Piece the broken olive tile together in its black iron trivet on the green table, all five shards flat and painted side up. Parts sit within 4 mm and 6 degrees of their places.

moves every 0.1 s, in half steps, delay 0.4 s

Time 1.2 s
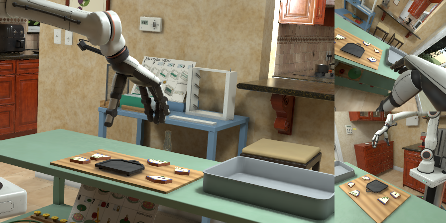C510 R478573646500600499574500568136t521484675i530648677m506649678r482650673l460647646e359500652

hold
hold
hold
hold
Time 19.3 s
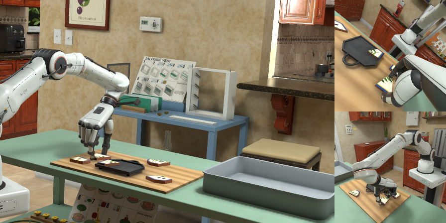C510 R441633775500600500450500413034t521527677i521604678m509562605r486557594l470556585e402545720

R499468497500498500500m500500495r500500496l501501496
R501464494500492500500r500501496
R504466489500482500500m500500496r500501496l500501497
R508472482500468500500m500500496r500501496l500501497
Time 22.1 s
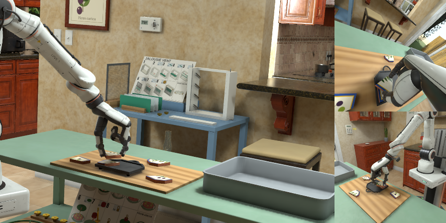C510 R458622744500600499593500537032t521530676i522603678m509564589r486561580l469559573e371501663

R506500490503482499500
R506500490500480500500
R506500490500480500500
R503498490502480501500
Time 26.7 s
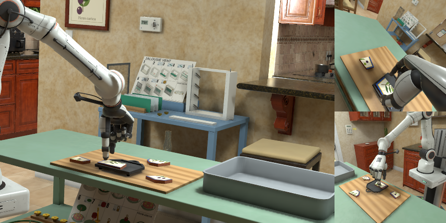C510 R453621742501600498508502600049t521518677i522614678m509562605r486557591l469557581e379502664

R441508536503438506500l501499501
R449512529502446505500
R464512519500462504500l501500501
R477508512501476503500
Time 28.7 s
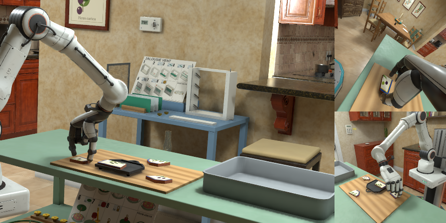C510 R428631759499600501424498565043t522522677i522611678m509562605r486557594l469556585e393511682

Rt500499500
hold
hold
R498500499
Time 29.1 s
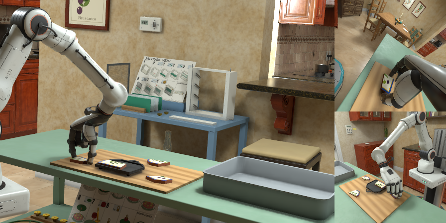C510 R428633759499600501424498565043t521522677i522611678m509562605r486557594l469556585e394511683

R498502499
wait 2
R499500497t500506500i500495500
Ri500490500
hold
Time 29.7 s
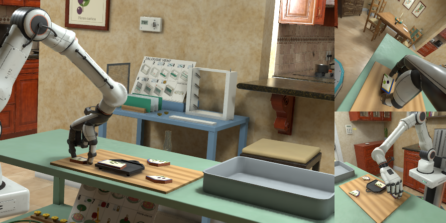C510 R428633759499600501424499565043t521522677i522611678m509562605r486557594l469556585e394511683

Rt500505500i500502500
Rt500507499i500496499m500500499r500500498l501500499
R501498498t501514498i501489498m500500495r500500496l501500496
R498494499t501517497i502481497r500500496
R498486499m500500495r500500496l501501496
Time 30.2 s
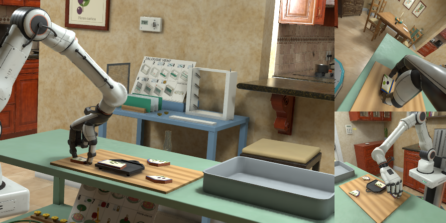C510 R428633759499600501424499565038t521524677i522605678m509562605r486557594l469556585e394511683

R499476497t501518497i502481497m500500496r500500496l501501496
R502468497m500500496r500500496
R511464492500508500500m500500496r500501496l500501497
R522464485500520500500m500500496r500501496l500501497
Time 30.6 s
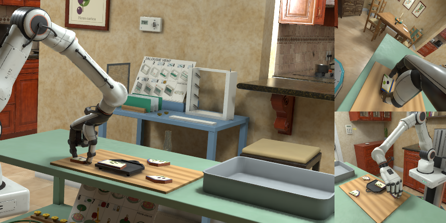C510 R428632759499600501424499565035t521527676i522604678m509562601r486557591l470556581e394511683

R541468472500534500500m500500496r499501496l500501497
R555476462500546500500m500500496r499501496l500501497
R570484452500560500500m500501496r499501497l500501497
R579492448498568499500
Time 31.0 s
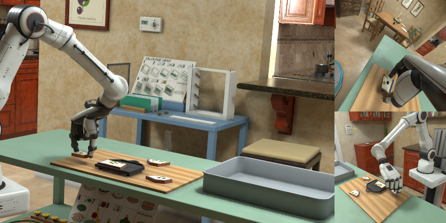C510 R430626758499600501427499569035t521527677i522604678m509562596r486557586l470557577e392510680

R583496446498570499500t502518497m500502498r500502498l500501499
R586498445498572499500
R586500445497570496500
R585502447497570496500
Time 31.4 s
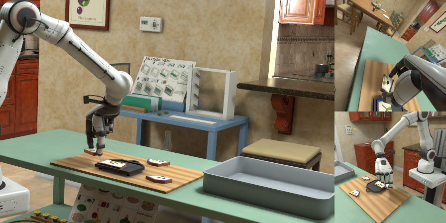C510 R443621750499600502459498591035t521527677i522604678m509563591r486558581l469559573e389506672

R573504451497562496500
R562504459497552496500
R546504471497540496500
R531502481497526496500
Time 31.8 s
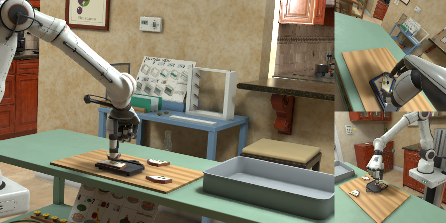C510 R462622738498600501511499599036t521527677i522604678m509564589r486560580l469560573e386504666

R512500491497512496500
hold
hold
R498498499499500497500
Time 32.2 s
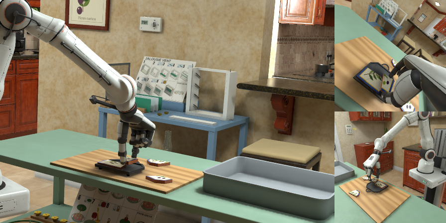C510 R475623731498600501546500589036t521527677i522604678m509564589r486560580l469560573e385504664

R500498500499500497500
R499504497498500499500
R499512493495500502500
R499516493495500502500
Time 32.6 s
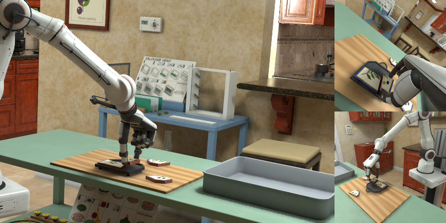C510 R476623730499600500549500587036t521527677i522604678m509564589r486560580l469560573e384504664

R499516497
R497512501
R496508503
R497504501500500500500
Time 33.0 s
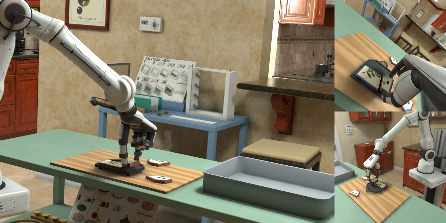C510 R476624729499600498549502587036t521527677i522604678m509564589r486560580l469560573e385504664

R498506499
R499506497
R497504496
R498500495
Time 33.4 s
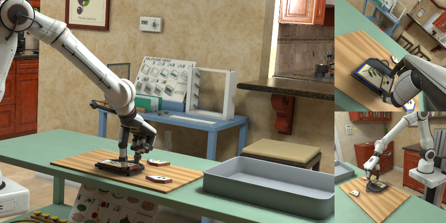C510 R475627729499600497549503587036t521527677i522604678m509564589r486560580l469560573e386504665

hold
hold
hold
R498500499t501509499i501491499
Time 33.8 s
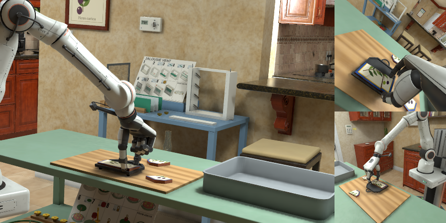C510 R475629729499600497549503587036t521527677i522604678m509564589r486560580l469560573e387505665

R498502499t500501500i500499500
R498500499t500499500i500501500
R498498499t500499500i500502500
R498494499t500498500i500502500
R499486497t500497500i500502500
R501476498t500492500i500508500m500498506r500500504l501497503
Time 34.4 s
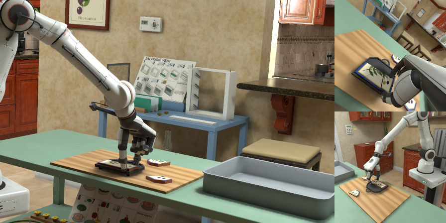C510 R475629729499600497549503587037t522526677i522604678m509564589r486560580l469560573e387505665

R500470500t500488500i500513500m500497510r500498505l500498504
R502476505500508500500m500497511r500496507l501497508
R505484512500518500500m500500509r500498508l500500505
R511492518500526500500m500501506l501499503
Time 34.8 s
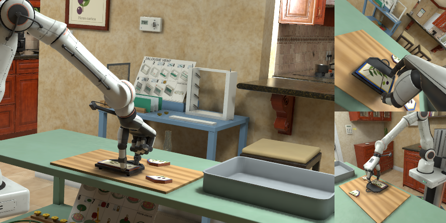C510 R475628729499600497549503587040t521524677i522607678m509564589r486560580l469560573e386504665

R516494525500534500500m500501504r500501505l500500502
R516496525501534498500r500500503l500500502
R513496521501530498500r500500503l500500502
R510496519499528497500l501500502
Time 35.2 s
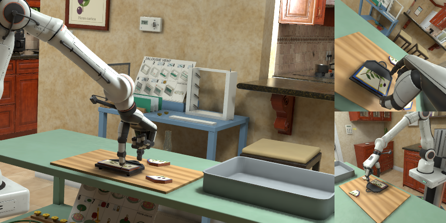C510 R476623730499600497554503584056t521513677i522620678m509561601r486556588l469556580e384503664

R510496519500526496500
R510498519500526496500l501500502
R510500519501526498500l501499501
R512498520501526498500
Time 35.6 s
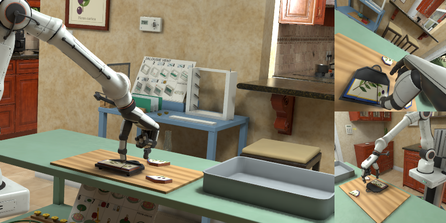C510 R479622735497600499573503568058t521512677i522620678m509562605r486557593l469556582e383504666

R512498520499528497500
R510498519499528497500
R512500520498530499500
R518498526499538497500
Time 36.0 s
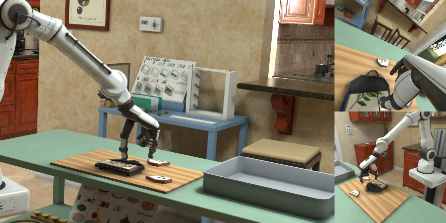C510 R482622740498600500586502552058t521512677i522620678m509562605r486557594l470556584e384504669

R521498532499548497500
R524498539499554497500
R527500545497562496500
R528502548497564496500
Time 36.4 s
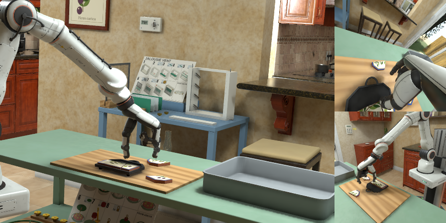C510 R484622745499600500595501532058t521512677i522620678m509562605r486557594l470555584e386506673

R528502548497564496500
R526504544497560496500
R521508539497554498500
R516510529498542499500
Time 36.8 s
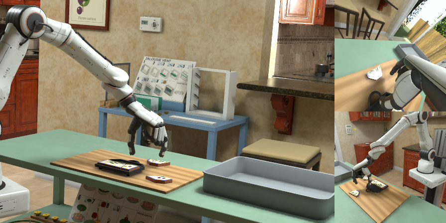C510 R490622753500600501600500492058t521512677i522620678m509562605r486557594l470555584e392511684

R510510519498528499500
R504506509500516500500
R500502504
hold
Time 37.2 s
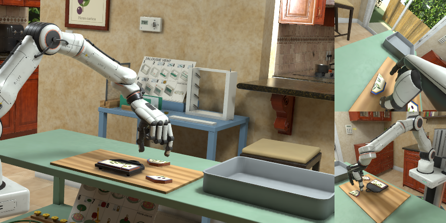C510 R496622763503600499586497448058t521512677i522620678m509562605r486557594l470555584e401525701

R499498497500500500500
hold
hold
R497508498t500501500
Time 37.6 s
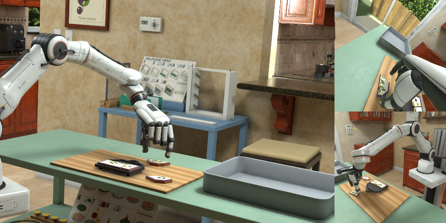C510 R498624766503600499577497437058t521512677i522620678m509562605r486557594l470555584e405531707

R495520497501500503500t500505500i500495500m500500499r500500498
R493528496t500502500i500499500m500500501r500500499
R495528497t500504500i500497500m499500500
R495526497500502500500t500501500i499500500m500500501r500500501
R497522498
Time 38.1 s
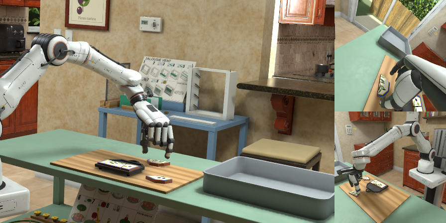C510 R497625766503600499577497437057t521512677i522620678m509562605r486557594l470555584e405531707

R499512497
R499506497
hold
hold
